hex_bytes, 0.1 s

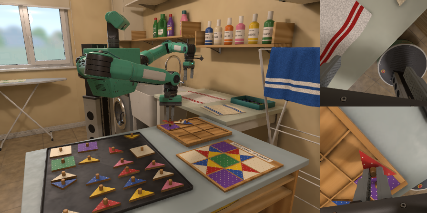R 49 353 1059, -1 100 -1, -100 -1 4, 11. L 213 218 1611, 0 100 0, -50 0 -87, 110. Base. Camera 439, 0 26 96, 100 1 0

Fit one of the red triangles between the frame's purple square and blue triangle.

6ED77881C7F38078A4FFF800800800800800800000800800800
